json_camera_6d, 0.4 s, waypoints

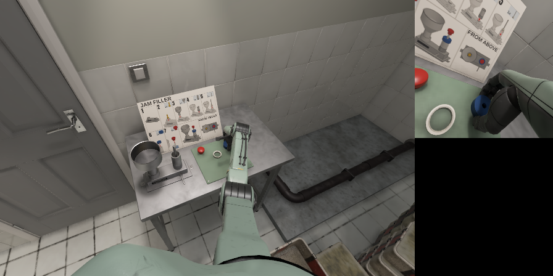R 118 33 1082, 0 67 74, -7 -74 67, 49, tips 20 21 149, 31 88 150, 8 90 150, -13 49 79. Base. Head 45 48. Camera 853, 0 -67 -74
{"arm": {"position": [0.118, 0.033, 1.082], "rotation": [-0.998, 0.049, -0.044, -0.066, -0.742, 0.667], "gripper": 0.049, "thumb": [0.020, 0.021, 0.149], "index": [0.031, 0.088, 0.150], "middle": [0.008, 0.090, 0.150], "ring": [-0.013, 0.049, 0.079]}, "base": [0.000, 0.000, 0.000], "head": [0.779, 0.837]}

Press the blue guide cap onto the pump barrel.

{"arm": {"position": [0.114, 0.021, 1.065], "rotation": [-0.998, 0.049, -0.044, -0.066, -0.742, 0.667], "gripper": 0.032, "thumb": [0.022, 0.055, 0.140], "index": [0.029, 0.071, 0.146], "middle": [0.008, 0.072, 0.145], "ring": [-0.013, 0.049, 0.073]}, "base": [0.000, 0.000, 0.000], "head": [0.777, 0.837]}
